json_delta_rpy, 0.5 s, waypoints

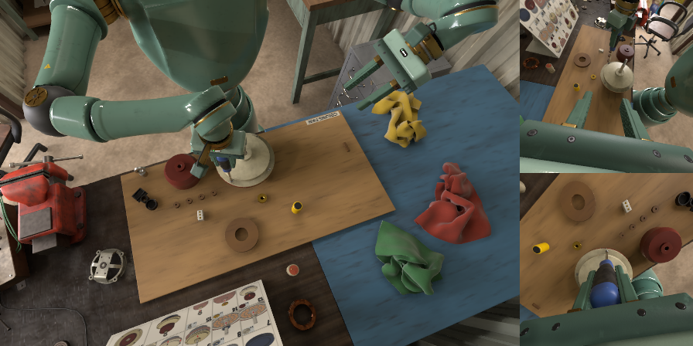R 488 -68 216, 1 0 -100, -44 -90 -1, 29. L 500 237 360, -1 -71 -70, -100 1 0, 45. Base. Camera 770 -78 801, -36 13 -93, 34 94 0

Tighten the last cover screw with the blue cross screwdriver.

{"right": {"position": {"x": -3.0, "y": -1.4, "z": -4.5}, "rotation": {"roll": -0.3, "pitch": 0.2, "yaw": -61.7}, "grip": 0.17}, "left": {"position": {"x": 1.3, "y": 0.4, "z": -0.5}, "rotation": {"roll": 0.0, "pitch": 0.1, "yaw": 0.0}}, "base": {"forward": 0.1, "left": 0.0, "turn_left": 0.0}}
